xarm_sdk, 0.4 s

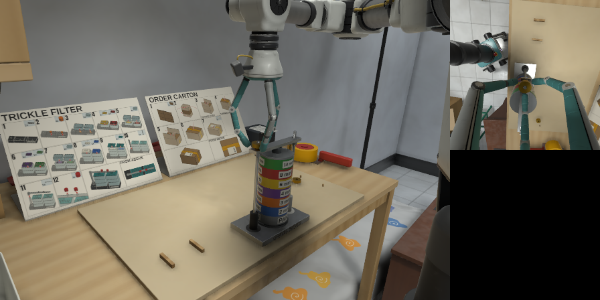R 347 -251 1070, 0 0 -100, 57 -82 0, 35, tips 0 -24 199, 21 12 199, -21 12 199. Base. Camera 204 441 1301, 29 -90 -33, -95 -31 2
arm.set_servo_cartesian([346.7, -251.1, 1070.3, -180.0, 0.3, 34.8])
arm.set_gripper_position(171)
arm.move_thumb(0.0, -24.5, 199.3)
arm.move_index(20.8, 11.9, 199.2)
arm.move_middle(-20.5, 11.7, 199.3)
base.move(0.0, 0.0, 0.0)

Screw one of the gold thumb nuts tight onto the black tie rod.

arm.set_servo_cartesian([346.7, -251.1, 1070.1, -179.9, 0.2, 92.4])
arm.move_thumb(0.0, -24.5, 199.2)
arm.move_index(20.5, 11.9, 199.1)
arm.move_middle(-20.2, 11.7, 199.2)
base.move(0.0, -0.2, 0.0)
